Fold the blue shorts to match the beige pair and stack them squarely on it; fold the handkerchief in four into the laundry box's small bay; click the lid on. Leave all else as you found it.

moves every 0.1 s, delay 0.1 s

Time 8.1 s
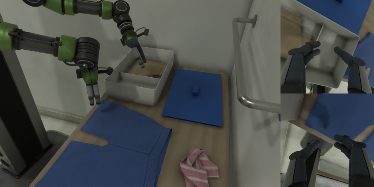C535 R457623413500600500532500405035t500473646i512526647m488526647e386531379 L504608459541590487502485401035t500527646i512474647m488474647e398537472

R504499520 L504499520 B504483500
R504500520 L504499520 B503483500
R504500520 L504500520 B503483500
R504499520 L504499520 B503483499
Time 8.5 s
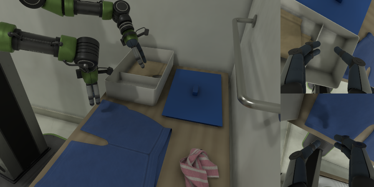C535 R457623413500600500532500405035t500473646i512526647m488526647e388530374 L504608459541590487503485401035t500527646i512474647m488474647e399537465

R504499520 L504499520 B504483499
R504499520 L504499519 B503483500
R504499519 L504499519 B503484500
R503499519 L504499519 B503484500
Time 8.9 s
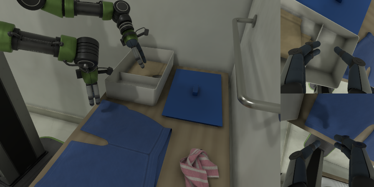C535 R457623413500600500532500405035t500473646i512526647m488526647e390528371 L504608459541590487502485401035t500527646i512474647m488474647e401537459

R504499518 L503499519 B504485500
R503499517 L503500518 B503485500
R504499516 L503499516 B503486500
R503499516 L503498516 B503487500
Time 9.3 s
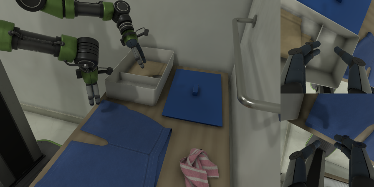C535 R457623413500600500532500405035t500473646i512526647m488526647e392525368 L504608459541590487502485401035t500527646i512474647m488474647e403536454

R503499515 L502499514 B503488500
R502500514 L503499514 B502488500
R502499513 L503499513 B502489500
R502499512 L502498512 B502490500
